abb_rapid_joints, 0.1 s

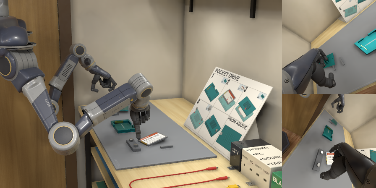R joints 49 47 -50 86 74 -94 -63, 495 -204 80, 9 4 -100, 18 98 5, 55, tips 15 0 125, 15 94 125, 6 44 74, -10 40 67, -22 39 60. L joints 9 24 6 118 7 -106 -11, 460 262 119, 0 0 -100, -100 0 0, 30, tips 16 -15 107, 16 -78 108, 6 -44 74, -10 -40 66, -22 -39 60. Torso joints 587. Base. Camera 110 -1536 575, 28 93 -25, 96 -29 0
T_ROB_R: MoveAbsJ [48.6,46.7,-50.0,86.0,73.8,-94.1,-63.1], vmax, fine, tool0;
T_ROB_R: g_MoveTo 54.6;
T_ROB_R: Set_thumb [15.2,-0.5,124.5];
T_ROB_R: Set_index [15.1,94.5,125.4];
T_ROB_R: Set_middle [5.9,43.8,74.2];
T_ROB_R: Set_ring [-9.8,40.0,66.6];
T_ROB_R: Set_little [-21.6,39.3,59.6];
T_ROB_L: MoveAbsJ [8.9,24.5,6.4,118.2,7.0,-106.4,-11.4], vmax, fine, tool0;
T_ROB_L: g_MoveTo 30.5;
T_ROB_L: Set_thumb [15.9,-15.3,107.1];
T_ROB_L: Set_index [15.8,-78.1,107.9];
T_ROB_L: Set_middle [6.2,-43.5,74.4];
T_ROB_L: Set_ring [-10.0,-40.5,66.0];
T_ROB_L: Set_little [-21.5,-39.0,59.7];
Set_torso [587.0];
Set_base [0.0,0.0,0.0];

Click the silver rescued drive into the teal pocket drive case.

T_ROB_R: MoveAbsJ [42.6,51.1,-49.8,78.1,76.7,-94.1,-71.0], vmax, fine, tool0;
T_ROB_R: g_MoveTo 55.0;
T_ROB_R: Set_thumb [15.3,-1.0,124.5];
T_ROB_R: Set_index [15.1,94.7,125.4];
T_ROB_R: Set_middle [5.9,43.0,74.3];
T_ROB_R: Set_ring [-9.9,40.0,66.7];
T_ROB_R: Set_little [-21.2,39.6,58.9];
T_ROB_L: g_MoveTo 30.2;
T_ROB_L: Set_thumb [15.8,-15.2,106.9];
T_ROB_L: Set_index [15.5,-78.1,107.8];
T_ROB_L: Set_middle [6.2,-43.5,74.6];
T_ROB_L: Set_ring [-9.3,-40.5,65.9];
Set_base [-0.2,0.0,0.0];
